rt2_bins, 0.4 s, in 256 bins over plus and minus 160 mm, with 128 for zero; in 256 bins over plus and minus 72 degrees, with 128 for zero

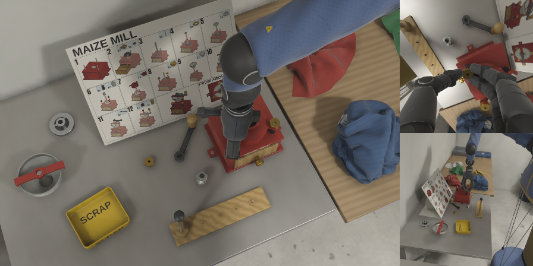R 599 -217 142, 0 1 -100, 81 -59 -1, 14, tips 0 -19 176, 15 17 177, -15 17 177. Base. Camera 249 66 1213, 35 -19 -92, -50 -86 -1

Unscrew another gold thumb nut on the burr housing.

0 128 128 129 128 128 101 221 128 117 131 128 136 130 128 136 130 128 128 128
